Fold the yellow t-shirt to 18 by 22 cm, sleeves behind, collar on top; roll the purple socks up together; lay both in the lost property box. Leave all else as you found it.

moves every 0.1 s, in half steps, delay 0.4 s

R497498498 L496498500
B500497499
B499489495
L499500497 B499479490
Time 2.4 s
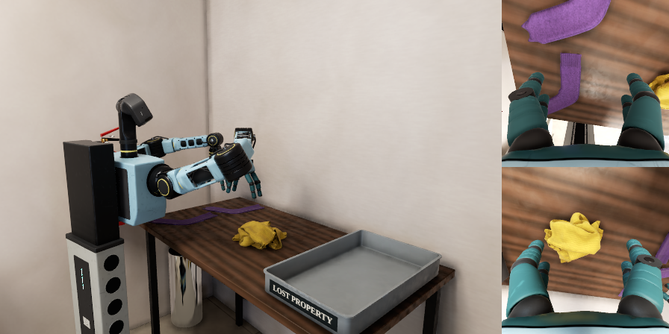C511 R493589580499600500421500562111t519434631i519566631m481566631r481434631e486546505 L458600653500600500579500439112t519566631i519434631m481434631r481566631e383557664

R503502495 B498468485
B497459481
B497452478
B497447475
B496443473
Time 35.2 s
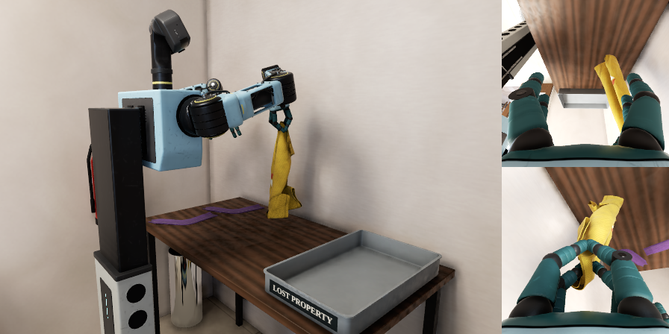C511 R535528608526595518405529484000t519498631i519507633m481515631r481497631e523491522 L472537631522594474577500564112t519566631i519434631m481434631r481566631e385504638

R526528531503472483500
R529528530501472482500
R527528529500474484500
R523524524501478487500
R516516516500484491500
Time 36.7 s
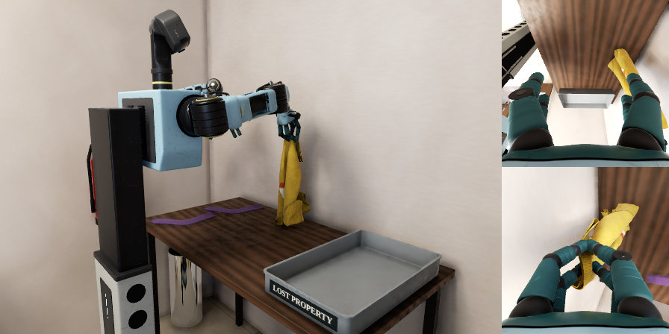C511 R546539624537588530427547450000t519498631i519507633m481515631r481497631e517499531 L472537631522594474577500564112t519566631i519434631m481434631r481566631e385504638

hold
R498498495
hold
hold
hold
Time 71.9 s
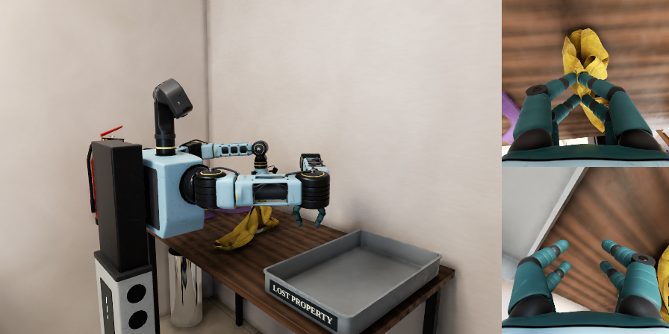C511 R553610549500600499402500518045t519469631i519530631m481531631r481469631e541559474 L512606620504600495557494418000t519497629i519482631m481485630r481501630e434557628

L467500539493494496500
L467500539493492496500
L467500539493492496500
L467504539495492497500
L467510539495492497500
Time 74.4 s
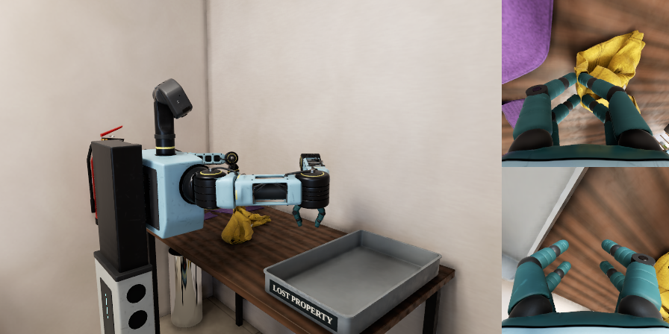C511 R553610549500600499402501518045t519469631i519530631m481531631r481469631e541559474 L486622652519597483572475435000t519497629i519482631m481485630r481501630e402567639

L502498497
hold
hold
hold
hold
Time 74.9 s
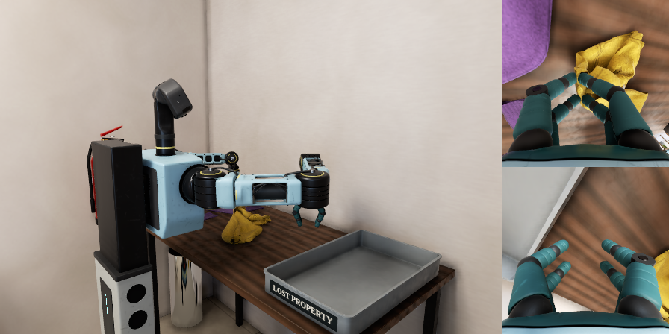C511 R553610549500600499402501518045t519469631i519530631m481531631r481469631e541559474 L487622652519597482572474435000t519497629i519482631m481485630r481501630e403567639

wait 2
Lt500494497m500495501r500503500
Lm500493502
hold
Lm500494502r500503500
Lm500495501r500503500
Lm500495500
Lr500503500
Lm500496500r500503500
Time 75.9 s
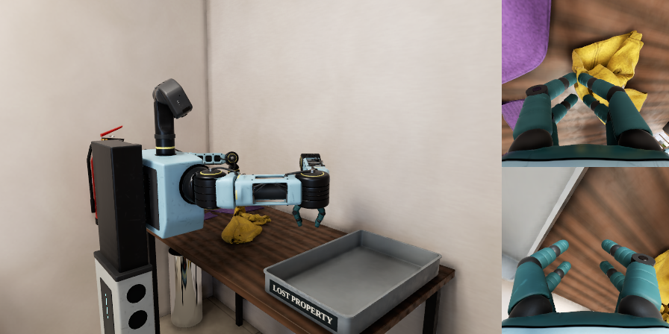C511 R553610549500600499402501518045t519469631i519530631m481531631r481469631e541559474 L487622652519596482571474435000t519497629i519482631m481480632r481504630e403567639

Lm500496500
Lm500495500r500503500
Lr500503500
Lm500496500r500503500
Lm500496500r500504501
L499498497m500496500r500504501
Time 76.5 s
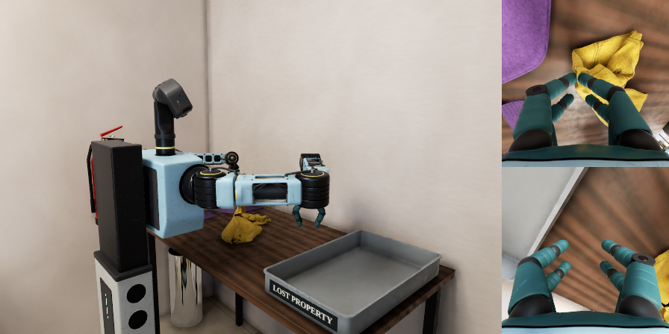C511 R553610549500600499402501518045t519469631i519530631m481531631r481469631e541559474 L487622652519596482571474435000t519497629i519482631m481473632r481508630e403567639

R498498496503494502500 L500490496502500501500m500496500r500504501
R496496495505490503500 L502480492m500496499r500504500
R494496494510482506500 L503466486503500502500m500496499r500504500
R494494494515476506500 L506456481504500505500m500496499r500504500
R492494493517470507500 L508452477504500505500m500495499r500504500
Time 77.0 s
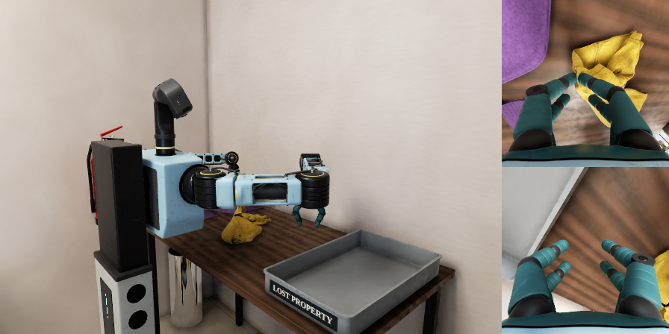C511 R553610549500600499402500518045t519469631i519530631m481531631r481469631e541559474 L487622652519597482572474435000t519497629i519482631m481467632r481513631e403567639

R494494494517470507500 L508450477504500505500r500505501
R494494494516470509500 L509452475504500505500m500498500r500505500
R493494496516470509500 L509450475504500505500r500505500
R493492496517470510500 L509452473504498505500r500504500
R494492499518470508500 L510452471504500505500r500505500e521474496
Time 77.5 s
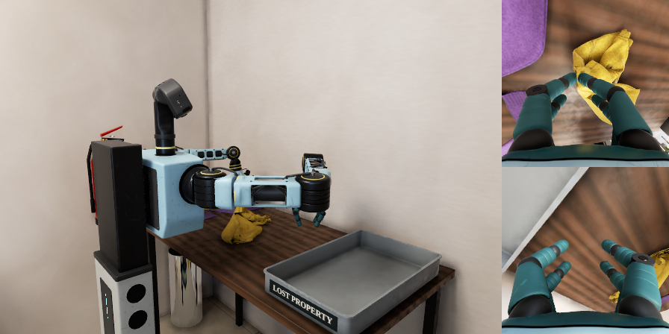C511 R552609549495600508400495501045t519469631i519530631m481531631r481469631e540560469 L488614649517597485572477435000t519497629i519482631m481461631r481518631e404564639

R496494500517472507500 L510454471503500502500r500505500
R496494500516478504500 L510454471504500500500r500505500
R496494502514482503500 L511456469504500498500r500505500
R495492502515484502500 L509456468505500496500r500505500
R495492502515486502500 L510456466503500495500r500505500
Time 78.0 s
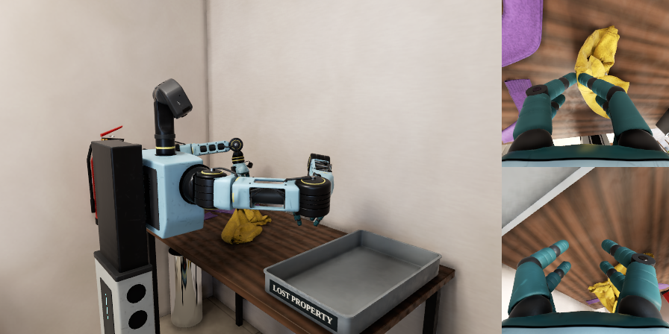C511 R550607549485597518403490478045t519469631i519530631m481531631r481469631e539562465 L491604644514598488573482434000t519497629i519482631m481460631r481525631e407560639

R495492502514486503500 L510458466503500495500r500505500
R494494503514486503500 L511458465503500495500r500505500
R494494506514486503500 L511460465505498496500r500505500
R494494506515486502500 L512460463505498496500
R493492505515486502500 L512460463503500495500
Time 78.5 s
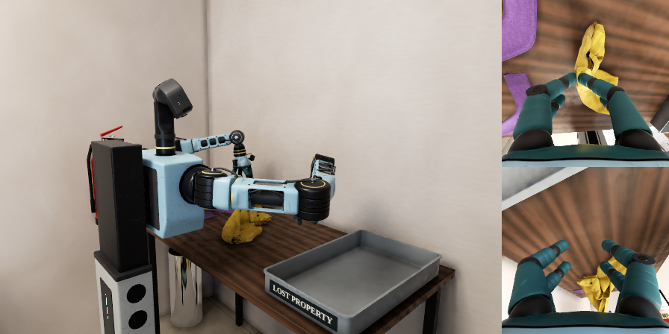C511 R550606549480594527407491464045t519469631i519530631m481531631r481469631e539563462 L494594637516598491573482434000t519497629i519482631m481460631r481532631e409556638

R493492505514486503500 L510462462503500495500
R493492505512486502500 L511462460503500495500
R492494507512486502500 L511464460505500496500
R492494507513486501500 L511464460503500495500
R492494507515486502500 L512466459503500495500
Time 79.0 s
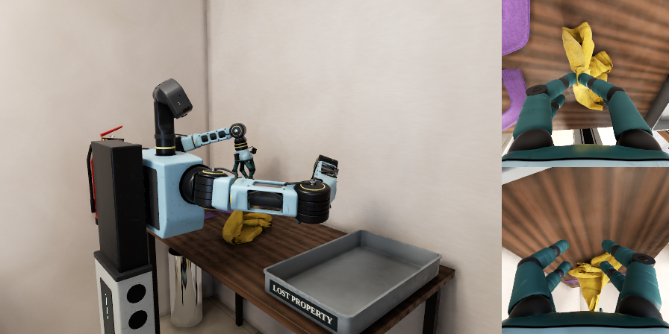C511 R549605551474590534412493453045t519469631i519530631m481531631r481469631e538564460 L497586629519598495573482434000t519497629i519482631m481460631r481537631e412552637

R492492507514486503500 L512466459503500495500
R491494508512486502500 L513468457503500495500
R491494508512486502500 L512468459503498495500
R492494507511490501500 L510474466503500495500
R493494505508492502500 L505482475
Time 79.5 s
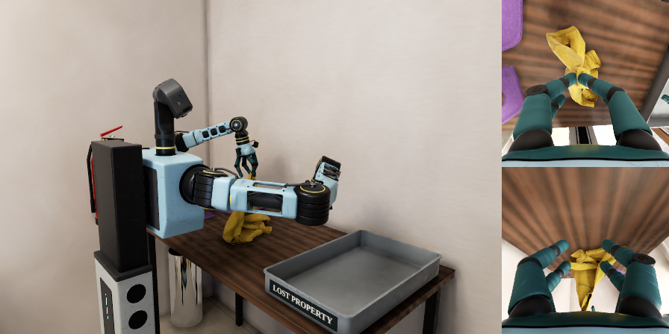C511 R547603553469586540418497443045t519469631i519530631m481531631r481469631e538565459 L500578621523597498572481433000t519497629i519482631m481460631r481537631e415549636

L502490485501500498500
hold
hold
hold
hold
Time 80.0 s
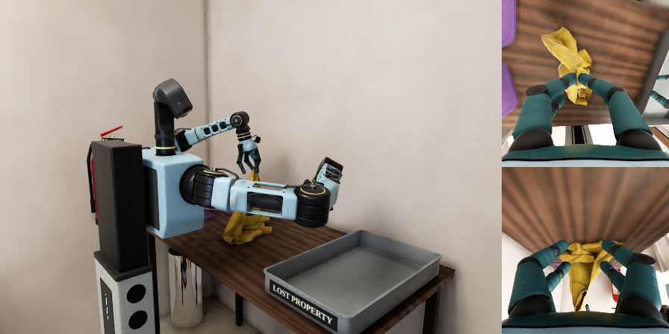C511 R546602554463582544423500436045t519469631i519530631m481531631r481469631e538566459 L503573613526597500572481433000t519497629i519482631m481460631r481537631e419545634

hold
hold
L496500502
hold
hold
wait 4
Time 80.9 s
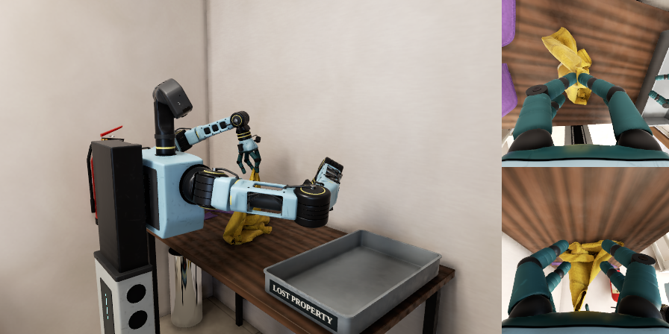C511 R546602554463582544423500436045t519469631i519530631m481531631r481469631e538566459 L503573613526597500572481433000t519497629i519482631m481460631r481537631e419545634

L496498500
L493496505
L486492513501500498500
L479488525
L472486533502500497500
L469484538
L469484538499500497500
L469482538499500497500
L469482538499500497500
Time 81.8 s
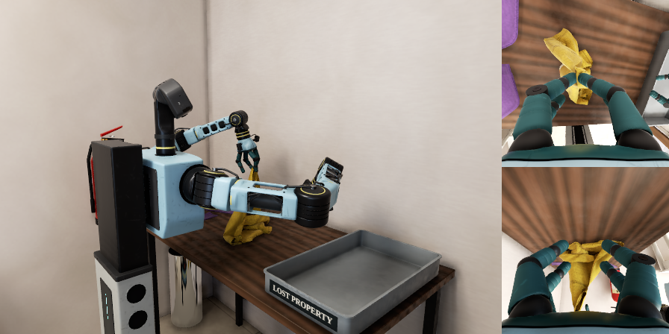C511 R546602554463582544423500436045t519469631i519530631m481531631r481469631e538566459 L501572615526596500572481433000t519497629i519482631m481460631r481537631e417545634

L469482538500500496500e467496506
L469482538
L469484538
L469484538501500498500
L469482538502500497500
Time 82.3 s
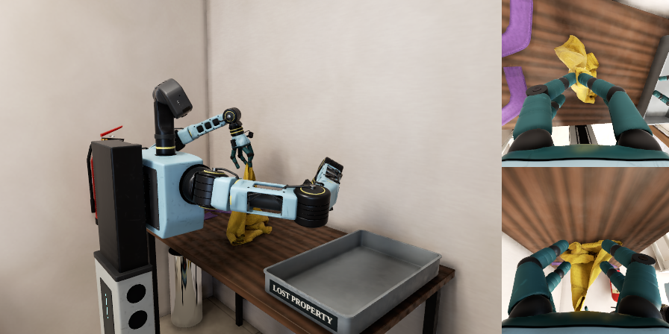C511 R546602554463582544423500436045t519469631i519530631m481531631r481469631e538566459 L495568624529596500571479433000t519497629i519482631m481460631r481537631e410546636

L469482538
L469482538500500496500
L469482538
L469482538
L470484536501500498500
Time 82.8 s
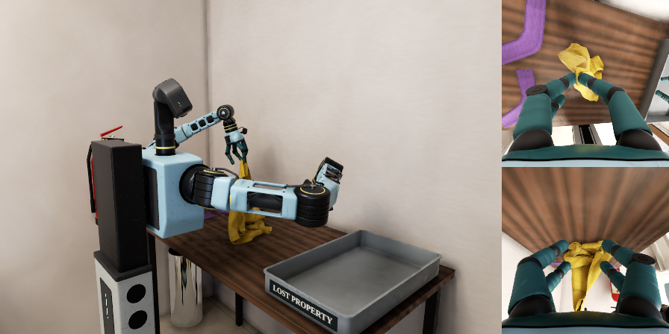C511 R546602554463582544423500436045t519469631i519530631m481531631r481469631e538566459 L489565632531595500571477433000t519497629i519482631m481460631r481537631e403546637

L476486530501500498500
L481490521
hold
L494496503
hold
